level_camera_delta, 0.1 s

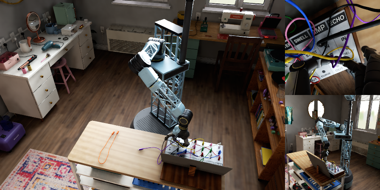R 263 1336 1064, -6 100 1, -73 -6 68, 5, tips 0 -16 157, 30 95 176, 0 12 160, -30 95 176. Base. Camera 1410, 0 63 77, 100 0 0

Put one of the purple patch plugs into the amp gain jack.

R500502500500500500495t500519488i500500500m500469478r500500500
